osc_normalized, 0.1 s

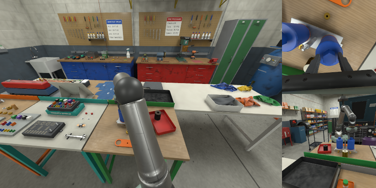R 585 -94 178, 0 0 -100, 21 98 0, 48. Base. Camera 7 102 694, 70 -46 -55, -54 -84 0

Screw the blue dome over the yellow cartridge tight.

[0.000, 0.000, 0.000, 0.000, 0.000, 0.359, 0.13, 0.000, 0.000, 0.000]
